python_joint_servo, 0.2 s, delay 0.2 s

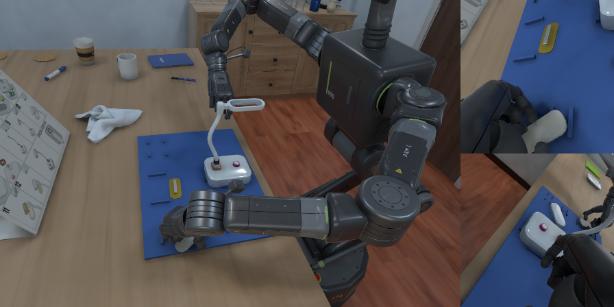R joints 129 49 -126 112 -47 44 128, 429 -129 111, 0 0 -100, -1 100 0, 34, tips 15 13 110, 15 81 111, 6 43 74, -10 40 66, -21 39 60. L joints 88 45 -84 65 110 -63 -43, 606 260 12, -15 1 -99, -53 84 9, 16, tips 17 -24 107, 18 -66 108, 6 -43 74, -10 -40 66, -21 -39 59. Torso joints 179. Base. Camera 679 696 626, -26 -74 -62, -96 27 8
right.servo_j([2.252, 0.854, -2.200, 1.961, -0.814, 0.763, 2.230])
right.gripper.move(0.034)
right.move_thumb(0.015, 0.013, 0.110)
right.move_index(0.015, 0.081, 0.111)
right.move_middle(0.006, 0.043, 0.074)
right.move_ring(-0.010, 0.040, 0.066)
right.move_little(-0.021, 0.039, 0.060)
left.servo_j([1.528, 0.778, -1.471, 1.127, 1.924, -1.103, -0.753])
left.gripper.move(0.016)
left.move_thumb(0.017, -0.024, 0.107)
left.move_index(0.018, -0.066, 0.108)
left.move_middle(0.006, -0.043, 0.074)
left.move_ring(-0.010, -0.040, 0.066)
left.move_little(-0.021, -0.039, 0.059)
torso.move(0.179)
base.move(0.000, 0.000, 0.000)

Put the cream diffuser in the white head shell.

right.move_thumb(0.015, 0.013, 0.111)
right.move_index(0.015, 0.080, 0.111)
right.move_middle(0.007, 0.044, 0.074)
left.servo_j([1.553, 0.790, -1.465, 1.154, 1.917, -1.126, -0.728])
left.gripper.move(0.001)
left.move_thumb(0.017, -0.033, 0.104)
left.move_index(0.019, -0.056, 0.104)
left.move_middle(0.006, -0.043, 0.069)
left.move_ring(-0.010, -0.040, 0.061)
left.move_little(-0.020, -0.040, 0.056)
